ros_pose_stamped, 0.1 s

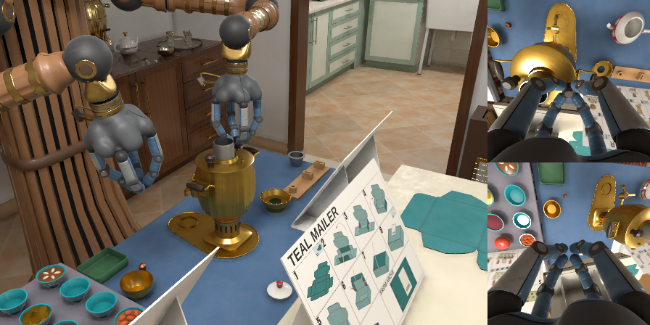R 642 -315 1040, 0 26 -97, 72 67 18, 13, tips 0 -16 179, 17 0 179, 0 17 179, -16 0 179. L 641 54 1001, 1 -5 -100, -78 62 -4, 21, tips 0 20 178, 20 -1 178, 0 -21 178, -21 0 178. Base. Camera 1306 -900 1504, -50 74 -45, 83 55 -2
right_pose: {position: {x: 0.6418, y: -0.3154, z: 1.0404}, orientation: {x: -0.385, y: -0.914, z: -0.121, w: 0.052}}
right_gripper: {position: 0.0132}
right_thumb: {thumb_x: 0.0000, thumb_y: -0.0162, thumb_z: 0.1793}
right_index: {index_x: 0.0166, index_y: -0.0004, index_z: 0.1790}
right_middle: {middle_x: 0.0003, middle_y: 0.0166, middle_z: 0.1791}
right_ring: {ring_x: -0.0163, ring_y: 0.0000, ring_z: 0.1793}
left_pose: {position: {x: 0.6406, y: 0.0541, z: 1.0006}, orientation: {x: 0.434, y: -0.901, z: 0.023, w: 0.006}}
left_gripper: {position: 0.0208}
left_thumb: {thumb_x: 0.0000, thumb_y: 0.0196, thumb_z: 0.1785}
left_index: {index_x: 0.0198, index_y: -0.0005, index_z: 0.1781}
left_middle: {middle_x: 0.0000, middle_y: -0.0208, middle_z: 0.1784}
left_ring: {ring_x: -0.0206, ring_y: 0.0000, ring_z: 0.1780}
base: {forward: 0.0000, left: 0.0000, turn_left: 0.000}

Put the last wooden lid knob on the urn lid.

right_pose: {position: {x: 0.6420, y: -0.3160, z: 1.0401}, orientation: {x: -0.385, y: -0.914, z: -0.121, w: 0.052}}
right_gripper: {position: 0.0131}
right_thumb: {thumb_x: 0.0000, thumb_y: -0.0164, thumb_z: 0.1795}
right_index: {index_x: 0.0165, index_y: -0.0004, index_z: 0.1790}
right_middle: {middle_x: 0.0003, middle_y: 0.0165, middle_z: 0.1791}
right_ring: {ring_x: -0.0160, ring_y: 0.0000, ring_z: 0.1793}
left_pose: {position: {x: 0.6405, y: 0.0522, z: 0.9970}, orientation: {x: 0.430, y: -0.903, z: 0.003, w: -0.004}}
left_gripper: {position: 0.0063}
left_thumb: {thumb_x: 0.0000, thumb_y: 0.0077, thumb_z: 0.1722}
left_index: {index_x: 0.0039, index_y: -0.0012, index_z: 0.1692}
left_middle: {middle_x: -0.0015, middle_y: -0.0037, middle_z: 0.1694}
left_ring: {ring_x: -0.0041, ring_y: 0.0000, ring_z: 0.1690}
base: {forward: -0.0001, left: -0.0001, turn_left: 0.000}
